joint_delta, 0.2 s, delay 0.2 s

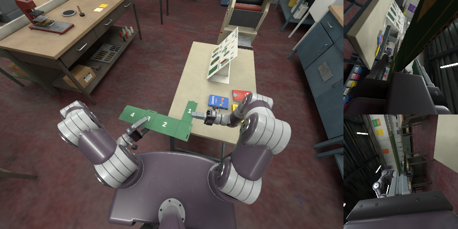R joints 19 47 56 66 -104 -92 -79, 408 -79 970, 8 100 -1, 0 -1 -100, 2. L joints 52 62 45 100 -99 -93 74, 333 183 952, 71 -69 12, 6 22 97, 70. Torso joints 767. Base. Camera 9 8 1627, 51 5 -86, 10 -99 0

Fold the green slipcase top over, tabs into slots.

R500501500500500499500498 L494500500501506498498500 B500500500
